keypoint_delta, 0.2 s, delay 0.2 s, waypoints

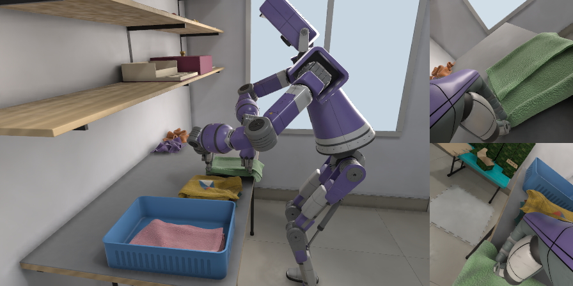R 143 520 1148, 2 100 8, -26 8 -96, 0, tips 14 40 123, 16 55 124, 6 45 62, -10 43 56. L -42 520 1186, 2 100 8, -22 8 -97, 0, tips 15 -37 123, 16 -54 124, 7 -45 63, -10 -43 56. Base. Camera 569, -1 32 95, 100 3 0

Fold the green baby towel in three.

R506472519497501497497500497t503514495i503486494m501499501r500499500 L504472518499501500499501500t502484494i503516493m500501500r500501501 B500500500
